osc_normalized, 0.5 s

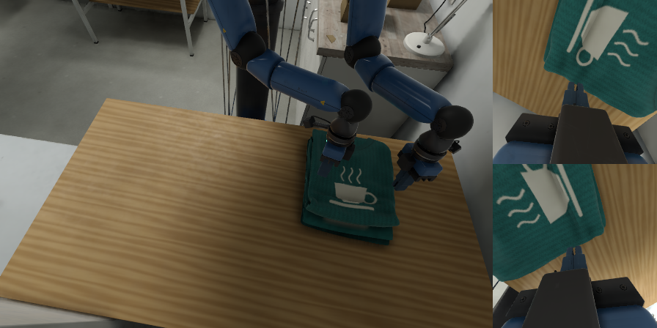R 512 103 141, 21 -8 -97, 81 -55 22, 4. L 583 308 142, 21 -6 -98, -98 5 -21, 4. Base. Camera 836 -190 787, -50 10 -86, 13 99 3

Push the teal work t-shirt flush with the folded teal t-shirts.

[0.171, -0.030, -0.022, -0.079, -0.020, 0.340, 1.00, 0.155, -0.080, -0.023, 0.055, -0.083, -0.329, 1.00, 0.000, 0.000, 0.000]
